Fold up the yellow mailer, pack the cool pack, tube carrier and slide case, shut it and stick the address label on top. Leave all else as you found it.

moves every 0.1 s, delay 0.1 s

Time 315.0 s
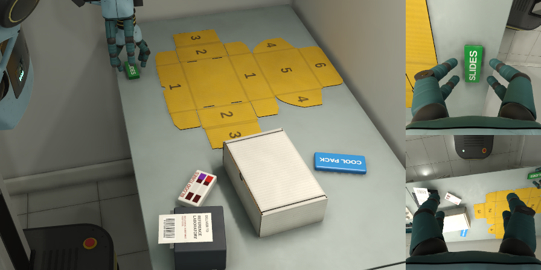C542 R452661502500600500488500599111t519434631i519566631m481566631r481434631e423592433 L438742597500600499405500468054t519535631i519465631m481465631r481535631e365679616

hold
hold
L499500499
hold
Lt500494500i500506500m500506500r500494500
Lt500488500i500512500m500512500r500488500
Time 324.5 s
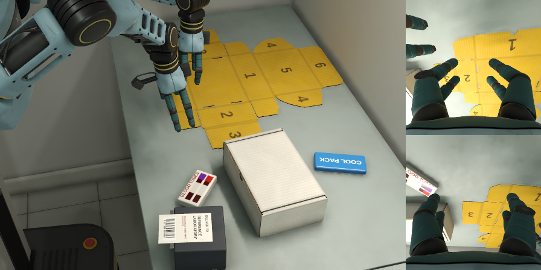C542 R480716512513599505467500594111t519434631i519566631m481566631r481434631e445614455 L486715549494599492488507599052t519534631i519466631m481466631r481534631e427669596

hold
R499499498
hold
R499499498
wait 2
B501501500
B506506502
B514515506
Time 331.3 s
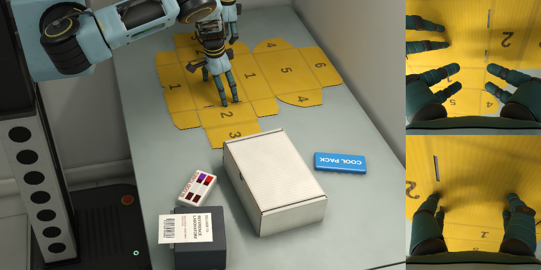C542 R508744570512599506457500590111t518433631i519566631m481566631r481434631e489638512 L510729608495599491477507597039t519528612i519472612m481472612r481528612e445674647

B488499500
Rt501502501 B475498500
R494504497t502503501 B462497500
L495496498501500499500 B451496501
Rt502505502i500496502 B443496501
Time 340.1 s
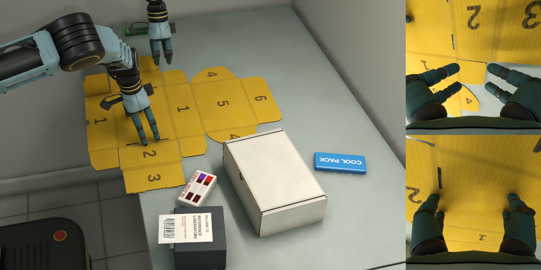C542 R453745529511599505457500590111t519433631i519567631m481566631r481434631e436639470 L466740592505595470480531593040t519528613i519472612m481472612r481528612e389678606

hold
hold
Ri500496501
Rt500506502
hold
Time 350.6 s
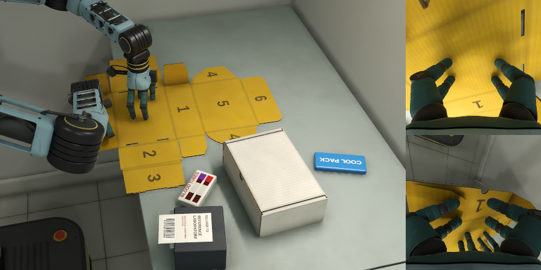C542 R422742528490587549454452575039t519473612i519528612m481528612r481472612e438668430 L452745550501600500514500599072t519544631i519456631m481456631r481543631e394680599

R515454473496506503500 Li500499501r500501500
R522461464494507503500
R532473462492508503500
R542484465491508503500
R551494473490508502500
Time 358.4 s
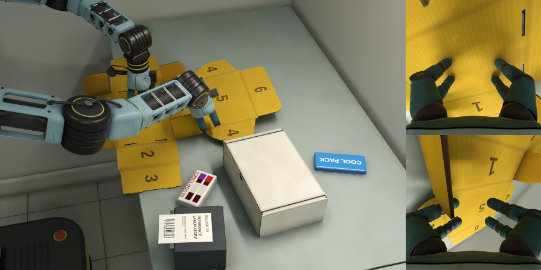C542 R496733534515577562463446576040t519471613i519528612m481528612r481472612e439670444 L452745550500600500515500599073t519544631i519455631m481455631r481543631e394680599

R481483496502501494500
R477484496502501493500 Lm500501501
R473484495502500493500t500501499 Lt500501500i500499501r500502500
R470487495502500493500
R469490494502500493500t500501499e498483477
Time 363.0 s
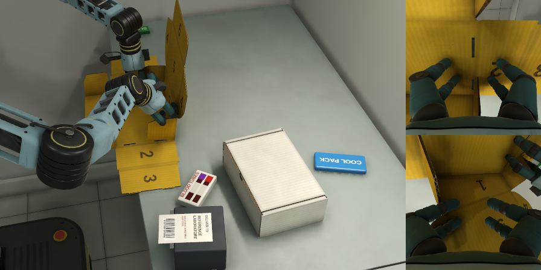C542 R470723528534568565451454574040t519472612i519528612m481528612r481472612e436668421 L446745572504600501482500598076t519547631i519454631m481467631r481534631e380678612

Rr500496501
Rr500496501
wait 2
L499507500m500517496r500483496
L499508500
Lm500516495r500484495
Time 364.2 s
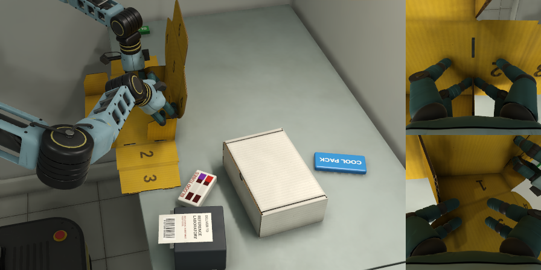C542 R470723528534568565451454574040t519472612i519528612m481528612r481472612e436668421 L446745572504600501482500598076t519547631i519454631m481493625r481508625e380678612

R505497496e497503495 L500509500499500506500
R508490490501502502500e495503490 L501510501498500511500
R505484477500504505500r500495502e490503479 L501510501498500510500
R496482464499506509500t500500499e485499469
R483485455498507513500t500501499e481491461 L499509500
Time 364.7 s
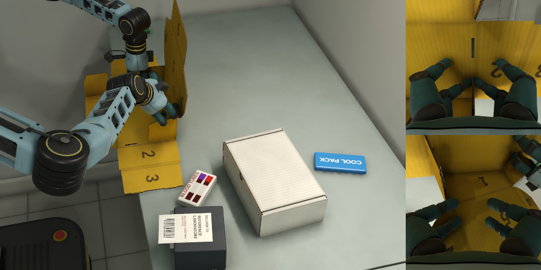C542 R471719522533570564456451576041t519471613i519528612m481528612r481471613e433668414 L446745572494600499481500598077t519547631i519454631m481493625r481507625e384679610

R474488450497507515500r500499499
R468491448496507516500r500501499
R465493450495505516500r500502498
R461499464490498511500r500501499
R457505481485489505500
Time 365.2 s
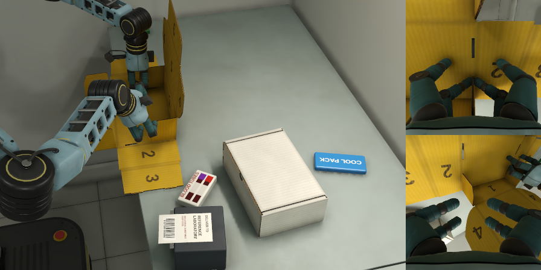C542 R457715500522579557473449582040t519472612i519528612m481528612r481472612e422663397 L446745572494600499481500598077t519547631i519454631m481493625r481507625e384679610

R459511504482481497500
R464515521481475492500
R469517532482472488500e532505544
R472517536482471487500e534502553
R472518537482472486500
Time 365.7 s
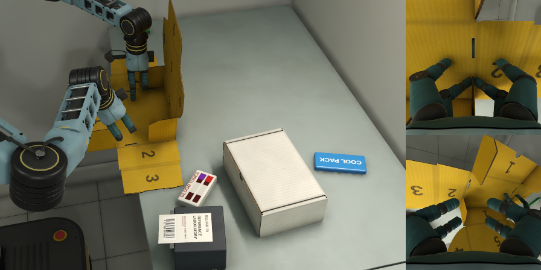C542 R442722507515590540441476577040t519472612i519528612m481528612r481472612e431664410 L446745572494600499481500598077t519547631i519454631m481493625r481507625e384679610

R472517537483472486500
R472517537483472486500
R472517536483472487500
R471518536483472487500
R471518536483472487500e504499572
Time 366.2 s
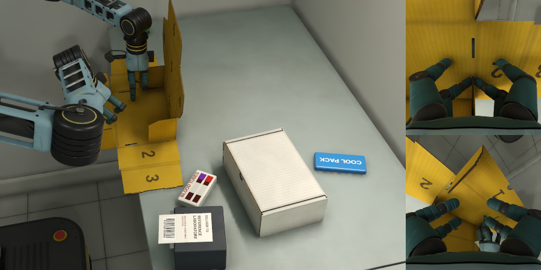C542 R431729521521595524414506551040t519472612i519528612m481528612r481472612e439665432 L446745572493600499481500598077t519547631i519454631m481493625r481507625e384679610

R471518536483472486500e498496573
R472517536483472486500e491497572
R471518536484471486500
R472520535484472487500
R477527529487477489500
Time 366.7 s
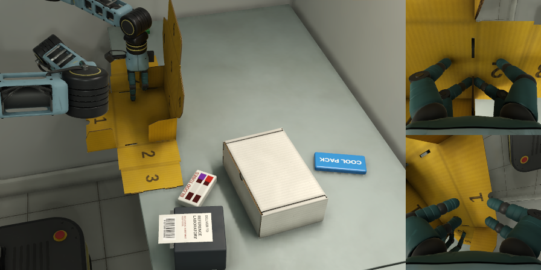C542 R418738537535593510406535501040t519472612i519528612m481528612r481472612e436665469 L446745572494600499481500598077t519547631i519454631m481493625r481507625e384679609

R484535521490483492500
R497536513
R509530507
R518514504500499500500
R520497503
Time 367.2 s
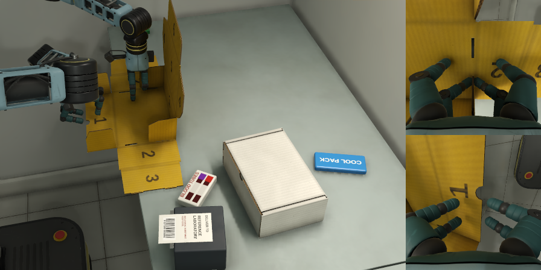C542 R416750544540591507410541483040t519472612i519528612m481528612r481472612e429670480 L446745572494600499481500598077t519547631i519454631m481493625r481507625e384679609

R517481503
R514472502
R513468502
R516468502
R522471503
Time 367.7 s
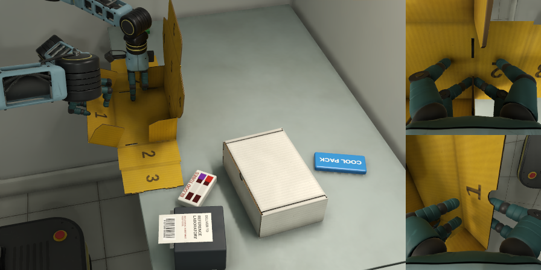C542 R422741545540591507410541483041t519472612i519529613m481529613r481472612e432666477 L446745572494600499481500598077t519547631i519454631m481493625r481507625e384679609

R526476504m500499499
R529483505 L499507497500500503500
R529489505i500498499m500498499 L500506495499500505500
R523497504 L501507495498501510500
R516501502i500498499m500498499 L501508496498501514500
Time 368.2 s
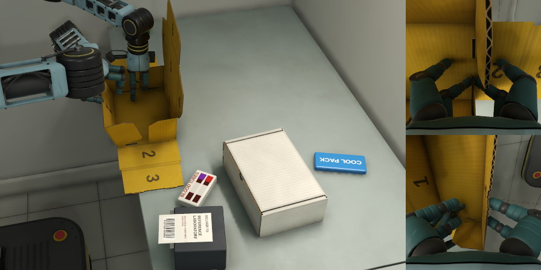C542 R433733547540591507410540483040t519472612i519528613m481528613r481472612e434660474 L446745571490599498481500598077t519548631i519455631m481493625r481507625e385679609

R509503500 L500508497498501512500
Ri500499499m500499499
hold
hold
hold
Lt500482500i500516500
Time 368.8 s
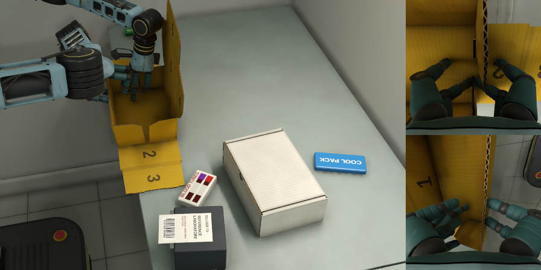C542 R435733547540591507410541483039t519472612i519527611m481527611r481472612e435661474 L446745571480598496482500598076t519546631i519454631m481494624r481508624e389679605

Ri500500501m500500501 Lt500478502i500515501
Ri500501501m500501501 Lt500475499i500518500
Lt500477497i500517498
Lt500474493i500517497
Lt500478494i500517496
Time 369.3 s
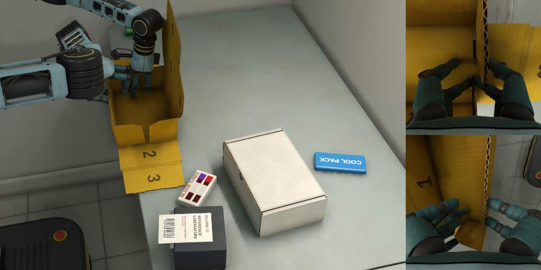C542 R435733547540591507410541483040t519472612i519528612m481528612r481472612e435661474 L446745571480598496482500598032t519520631i519472632m481494624r481508624e389679604

Lt500481494i500516495
Li500516494
Lt500490497i500516493
hold
Lt500492496
Lt500489492
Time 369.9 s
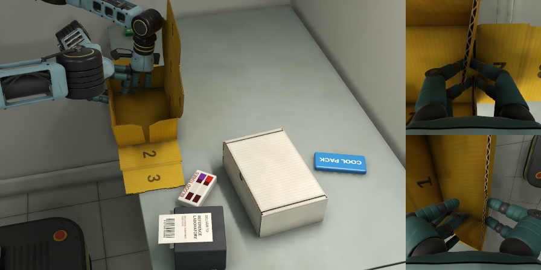C542 R435734547540591507410541483040t519472612i519528612m481528612r481472612e435661474 L446745571480598496482500598000t519499627i519485629m481494624r481508624e389679605

Lt499486489
R501500499t500493505i500508506m500508506r500493505 Lt499483486
R500493495502501499500i500509507m500509507 Lt500482484
R500485488503504499500i500510507m500510507e506489489 L499510498t500480483
R498476474508511503500i500503502m500504503r500497502e513486470
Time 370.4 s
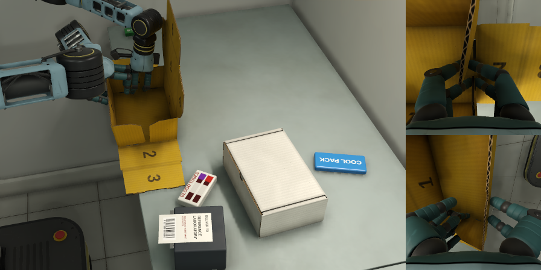C542 R436732547541591508410541484052t519466617i519535618m481535617r481467616e435660473 L446745571480598496482500598000t518496624i519483629m481494624r481508624e389679605

R499472461513519509500m500500499e517487451
R500474451518526515500i500498499
R501478447519531519500m500498499
R501486445519533522500i500499499
R501491445518534523500
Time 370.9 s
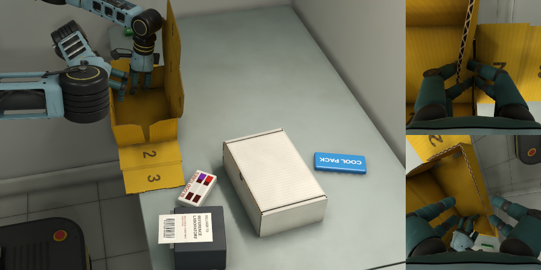C542 R435721529529594517406525522054t519465617i519536618m481536618r481465618e441656451 L446745571480598496482500598000t518495623i519482629m481494624r481508624e389679605

R501496446517534524500
R501497446517534525500
R501498446517534525500
R502500445517534525500
R506507443515533525500
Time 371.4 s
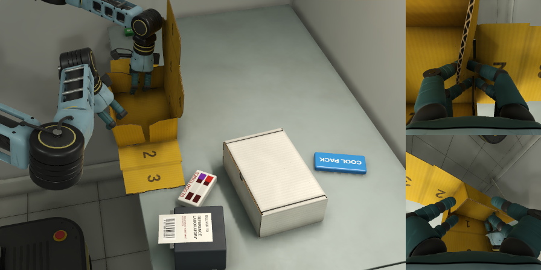C542 R434719504506593536432477570053t519465617i519535618m481535618r481465618e430662408 L446745571480598496482500598000t518495623i519482629m481494624r481508624e389679605

R510515442514531524500
R516526445511525521500
R521534450508519518500
R524539456505514515500
R524539462503511512500
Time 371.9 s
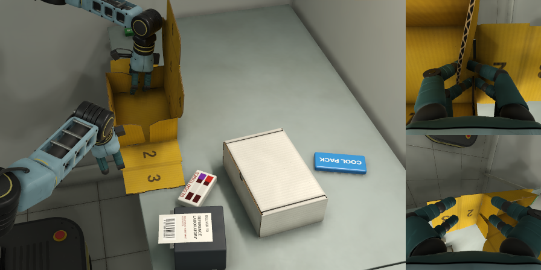C542 R439728483495586550469451581053t519465617i519535618m481535618r481465618e413662389 L446745571480598496482500598000t518494623i519482629m481494624r481508624e389679605

R519532470502508509500
R514524478501505507500
R509514487
hold
hold
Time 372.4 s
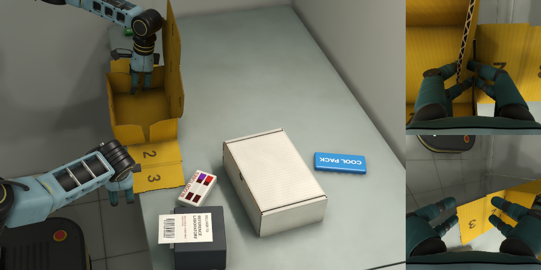C542 R446739472489584554483445582053t519465617i519535618m481535618r481465618e409664387 L446745571480598496482500598000t518494623i519482629m481494624r481508624e389679605

hold
R500509502e504499502
R500518504
R500525509
R499524516
R497513522
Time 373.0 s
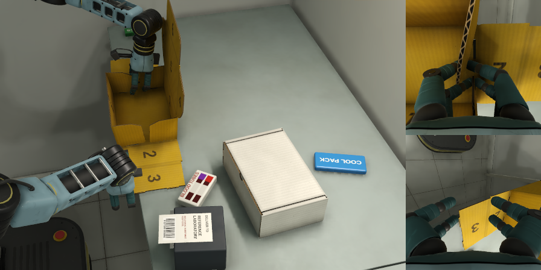C542 R446744473489584554483445582053t519465617i519535618m481535618r481465618e411665389 L446745571480598496482500598000t518494623i519482629m481494624r481508624e389679605

R496498526
R498480522
R501467516
R505459513
R508458515
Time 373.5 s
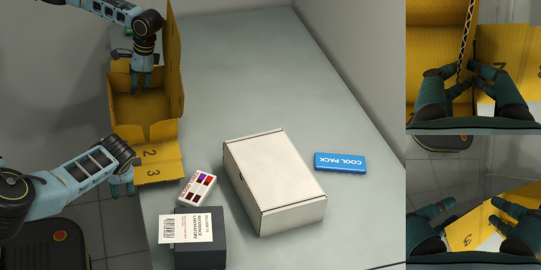C542 R445740482490584553483446582053t519465617i519535618m481535618r481465618e415665392 L446745571480598496482500598000t518494623i519482629m481494624r481508624e389679605

R509460521
R508463526
R506465530
R506467533
R508472536
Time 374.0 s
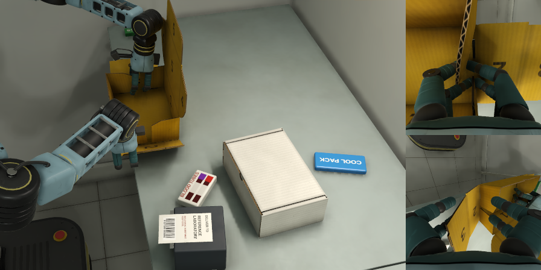C542 R448723492489584553483446582053t519465617i519535618m481535618r481464618e421662397 L446745570480598496482500598000t518494623i519481629m481494624r481508624e389679605

R510477539
R511482542e526495532
R511485544e525496535
R510489545
R510494545
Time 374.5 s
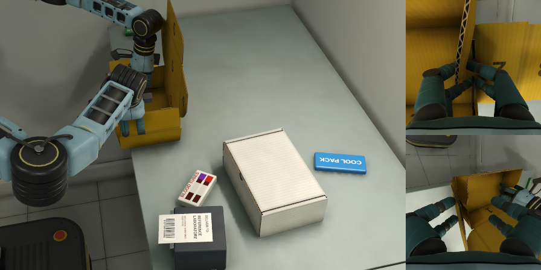C542 R451714507489584553483446582054t519465617i519535618m481535618r481465618e430661408 L447745570480598496482500598000t518494623i519481629m481494624r481508624e389679605

R508500545t500499501
R506506545
R503516540499501499500
R499525534497501499500
R498528525495500498500
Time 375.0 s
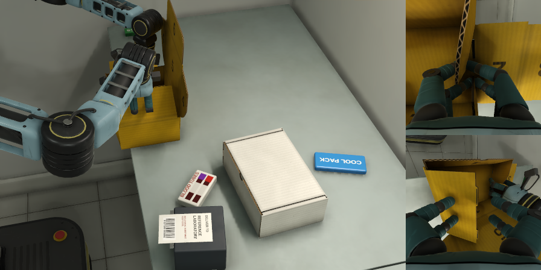C542 R454716527489585552483447583055t519464618i519535618m481535618r481465618e439663428 L447745570480598496482500598000t518494623i519481629m481494624r481508624e389679604

R498525517494500498500t500501499
R499517509495500498500
R500508503 L498510500500500503500
R502497495500501500500
R503488486503500501500
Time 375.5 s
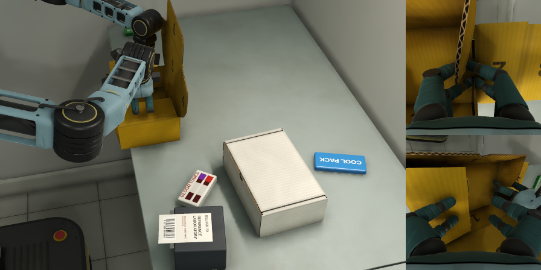C542 R454723533491588546482453587053t519466617i519535618m481535618r481466617e440664434 L447745570480598496482500598000t518494623i519481629m481494624r481508624e389679604

R506478474506500501500r500499501
R508473463507500502500t500499501
R510475452506500501500r500499501
R512483444505500501500r500499500
R512490440504500501500
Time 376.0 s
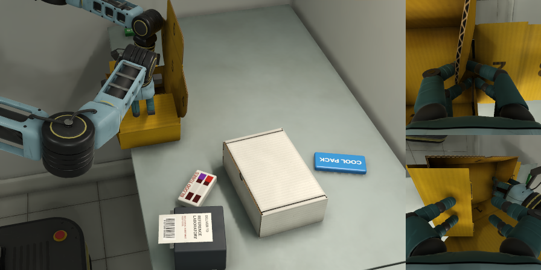C542 R456714519490584553483446583054t519465618i519535618m481535618r481465618e435662417 L447745570480598496482500598000t518494622i519481629m481494624r481508624e389679604

R513495438t500499500
R513497437502499501500
R513499437t500500499
R512503440501500501500t500501500
R511507445
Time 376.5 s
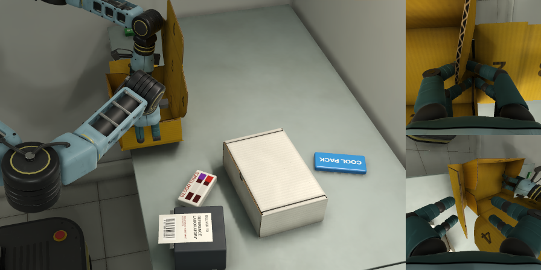C542 R461712495489582556483443580054t519464618i519535618m481535618r481464618e425661401 L447745570480598496482500598000t518494622i519481629m481494624r481508624e389679604

R509509456
R507508468
R504505482
hold
hold
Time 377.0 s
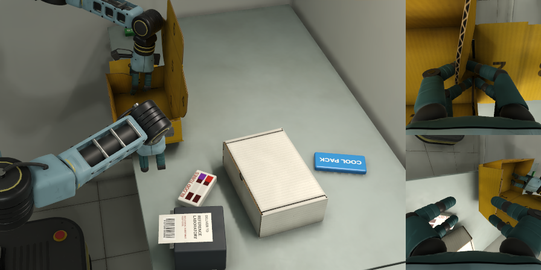C542 R465715476489582557484442580054t519465618i519535618m481535618r481464618e417661393 L447745570480598496482500598000t518494622i519481629m481494624r481508624e389679604

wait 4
R501500502
hold
hold
hold
R502509503502499500500
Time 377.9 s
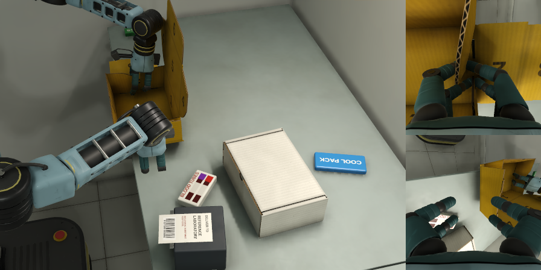C542 R465715476489582556484443580053t519465618i519535618m481535618r481464618e417661393 L447745570480598496482500598000t518494622i519481629m481494624r481508624e389679604

R503519507504498501500
R505533512507498502500e508510509
R505539518508498502500e511516514
R500533530506498501500e514517518
R494521542e515514520
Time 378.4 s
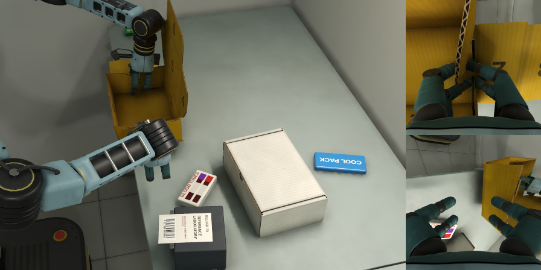C542 R467725481485577562483436575053t519465618i519535618m481535618r481464618e420664396 L447745570480598496482500598000t518494622i519481629m481494624r481508624e389679604

R490510549e517509522
R489503551
R489501549
R489499547
R490498545501500500500
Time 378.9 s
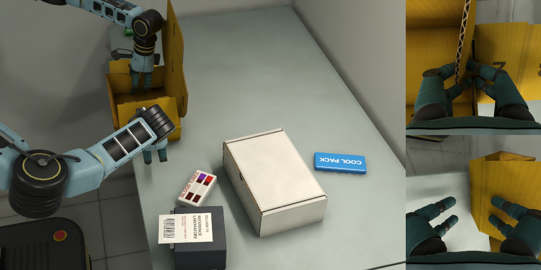C542 R462729501485576563483435574053t519465618i519535618m481535618r481464618e427669405 L447745570480598496482500598000t518494622i519481629m481494624r481508624e389679604

R491497542
R492497536m500501500
R494498529498500500500
R496502519490500498500m500501500
R498507511481500496500m500501500
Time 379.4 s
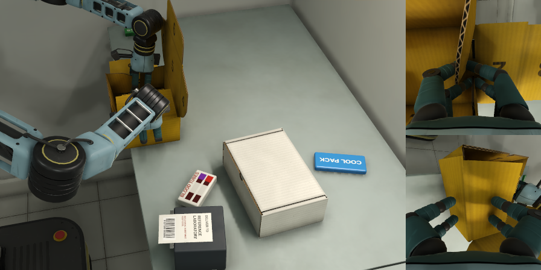C542 R459728517485576563482435574053t519465618i519535618m481535618r481464618e433670415 L447745570480598496482500598000t518494622i519481629m481494624r481508624e389679604

R499510506474500494500
R499511504471500493500
R500512503471500493500
R500513503470500493500
R500513503470500493500
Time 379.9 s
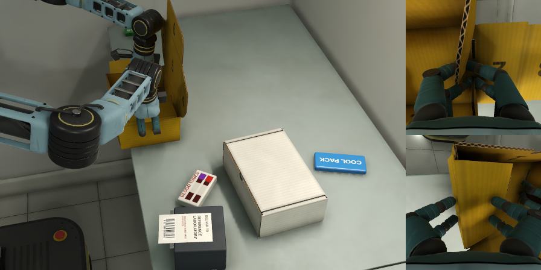C542 R458732518492595531478468592053t519465618i519535618m481535617r481464618e439663429 L447745570480598496482500598000t518494622i519481629m481494624r481508624e389679604

R500512503471500493500
R500509502480500495500m500502501
R500505501489500497500
hold
hold
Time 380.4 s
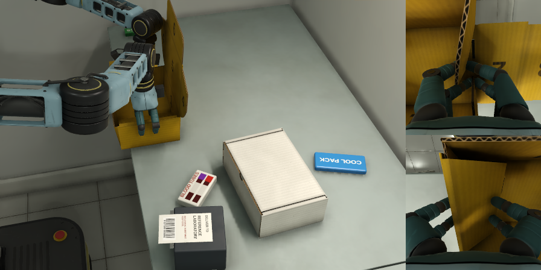C542 R458736519500600500477500597053t519465618i519535617m481536618r481464618e441660448 L447745570480598496482500598000t518493622i519481630m481494624r481507624e389679604

hold
R501503500t500507494r500507494
R502505500
R502508499t500499500i500499500m500499500r500502499
R501510499t500501502i500491498m500491498r500504501e500500502
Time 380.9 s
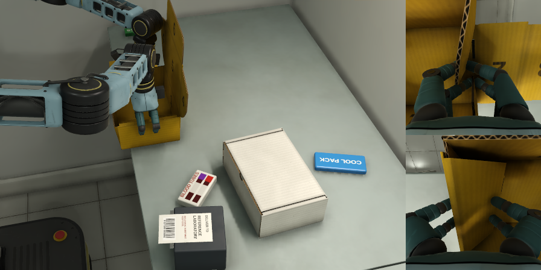C542 R459737518500600500477500597049t519469614i519535618m481536618r481469615e441660448 L447745570480598496482500598000t518493622i519481630m481494624r481508624e389679604

R501511498499501500500t500501502i500490497m500489497e500501502
R501512497t500505499i500492497m500492497r500506499
R501510497499500500500t500504498
R501508497499500500500r500506498
R501507498t500503498i500497498m500496498r500506497
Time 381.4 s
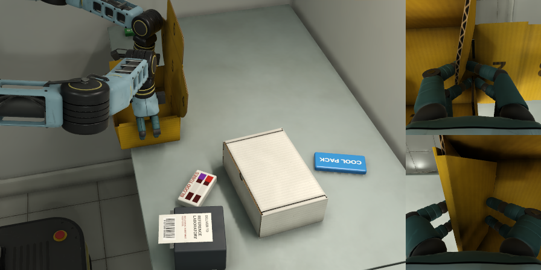C542 R459741517500600499477501597039t519472615i519527614m481528615r481472615e441661448 L447745570480598496482500598000t518493622i519481630m481494624r481507624e389679604

R501507499498500500500t500504498i500496498m500495498r500506497
R501507499t500504497i500494497m500494497r500506496
R501506499t500504497i500494497m500494497r500507496
R501505498499500500500t500504497i500494497m500494497r500507496
R501504498
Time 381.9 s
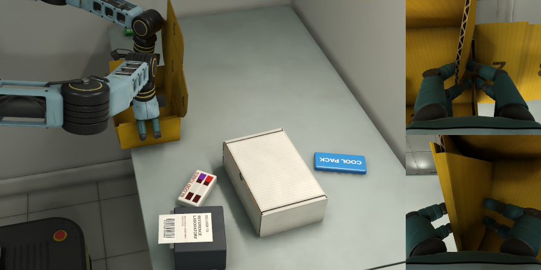C542 R459743516501600497478503597030t519476612i519523612m481523613r481476612e441662449 L447745570480598496482500598000t518493622i519481630m481494624r481507624e389679604

R501503498499500500500t500503499i500495498m500495498r500506498
R501502498499500500500i500495498m500494498
R501501497498500500500i500494497m500494497r500506498
R501501497t500502499i500494497m500493497r500506498
R501501496t500511494i500486490m500485489r500514492
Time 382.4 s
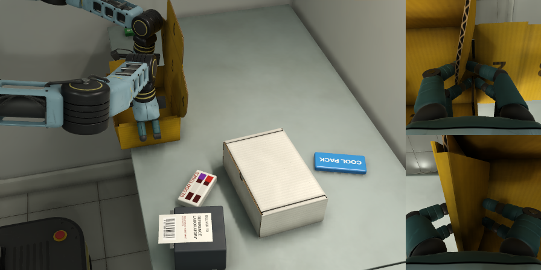C542 R459743515501600495478505597026t519478611i519521611m481521612r481479610e441662449 L447745570480598496482500598000t518493622i519481630m481494624r481507624e389679604

R502501496499499499500t500511493i500485489m500485488
R502500496m500486489r500513492
R501500497499500500500
R501499498i500488492m500488492r500510494
Ri500488491m500488491r500510494
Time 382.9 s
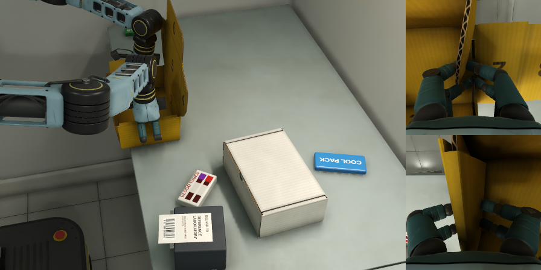C542 R460744514502600493478507597015t519485607i519516608m481517608r481485607e441662449 L447745570480598496482500598000t518493622i519481630m481494624r481507624e389679605

Rt500506497i500487491m500487491r500510494
Ri500487490m500487490r500511493
Ri500486490
Rt500506496i500486489m500486489r500512492
Ri500485488m500485488
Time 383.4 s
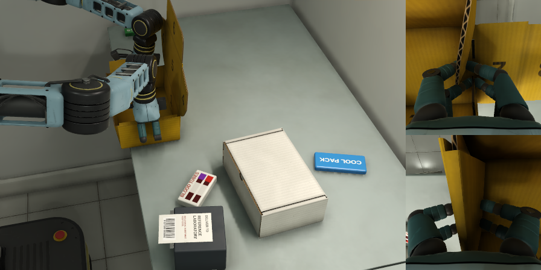C542 R460744514501600493478507597014t519485607i519515607m481516608r481486607e441662449 L447745570480598496482500598000t518493622i519481630m481494624r481507624e389679605

Rt500507496r500512492
R501499499i500485487m500485487r500513491
R501498499i500485487m500485487
Rt500507495i500484486m500484486
Rr500514490
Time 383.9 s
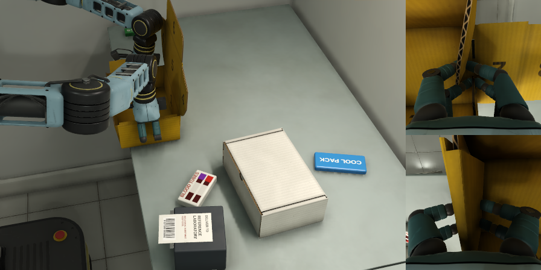C542 R460743514501600493478507597012t519486606i519515607m481515608r481486606e441662449 L447745570480598496482500598000t518493622i519480630m481494624r481507624e389679605

Rt500508495i500483485m500483485
hold
hold
R501502499t500505498i500487489m500487489r500510494
R501505499t500502499i500490491m500490492r500507496
R501508499t500501500i500492493m500492493r500505498
